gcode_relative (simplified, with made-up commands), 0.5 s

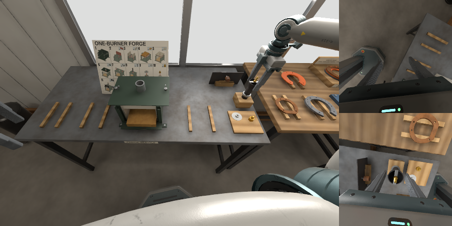R 565 -540 891, 0 0 -100, -98 21 0, 67. L 412 412 987, 0 0 -100, 94 35 0, 96. Base. Camera 127 -15 1348, 59 -11 -80, -19 -98 0

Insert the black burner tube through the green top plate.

T1 G91 G1 X0.0 Y0.0 Z0.0 A0.0 B0.0 C0.0 S41.5
